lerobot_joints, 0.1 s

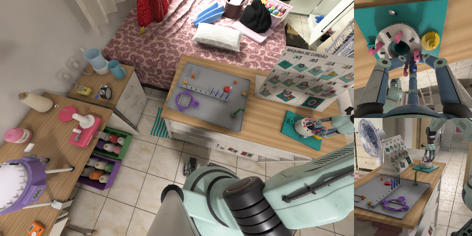R joints 49 51 70 5 55 90, 389 -475 82, -3 -1 -100, -78 -63 3, 14, tips 0 -15 146, 13 8 146, -13 8 147. Torso joints 280. Base. Camera 26 225 704, 35 10 -93, 26 -96 0
{"j1.pos": 48.5, "j2.pos": 50.7, "j3.pos": 70.2, "j4.pos": 4.8, "j5.pos": 54.9, "j6.pos": 89.8, "grip.pos": 10, "thumb_x.pos": 0.0, "thumb_y.pos": -14.9, "thumb_z.pos": 146.2, "index_x.pos": 13.2, "index_y.pos": 7.6, "index_z.pos": 146.3, "middle_x.pos": -13.0, "middle_y.pos": 7.5, "middle_z.pos": 146.5, "t1.pos": 280.0, "forward.pos": 0.0, "left.pos": 0.0, "turn_left.pos": 0.0}

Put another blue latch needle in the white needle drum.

{"j1.pos": 48.6, "j2.pos": 50.3, "j3.pos": 70.2, "j4.pos": 4.8, "j5.pos": 55.2, "j6.pos": 89.8, "grip.pos": 10, "thumb_x.pos": 0.0, "thumb_y.pos": -15.0, "thumb_z.pos": 146.2, "index_x.pos": 13.0, "index_y.pos": 7.6, "index_z.pos": 146.2, "middle_x.pos": -12.6, "middle_y.pos": 7.4, "middle_z.pos": 146.6, "t1.pos": 280.0, "forward.pos": 0.0, "left.pos": 0.0, "turn_left.pos": 0.0}
